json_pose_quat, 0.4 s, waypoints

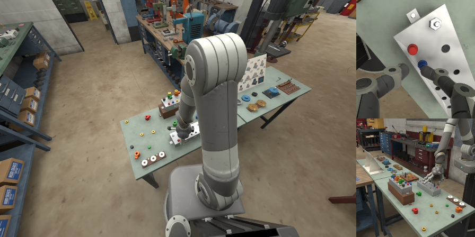R 402 78 91, 5 -1 -100, 98 -20 5, 19, tips 0 -23 175, 30 120 161, 0 19 176, -30 124 157. Base. Camera 13 150 867, 59 -6 -81, -9 -100 0
{"arm": {"position": [0.402, 0.078, 0.091], "rotation": [0.019, 0.776, 0.631, 0.017], "gripper": 0.019, "thumb": [0.000, -0.023, 0.175], "index": [0.030, 0.120, 0.161], "middle": [0.000, 0.019, 0.176], "ring": [-0.030, 0.124, 0.157]}, "base": [0.000, 0.000, 0.000]}

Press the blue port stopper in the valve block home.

{"arm": {"position": [0.400, 0.078, 0.079], "rotation": [0.017, 0.776, 0.631, 0.015], "gripper": 0.023, "thumb": [0.000, -0.022, 0.175], "index": [0.030, 0.124, 0.158], "middle": [0.000, 0.023, 0.180], "ring": [-0.030, 0.125, 0.157]}}
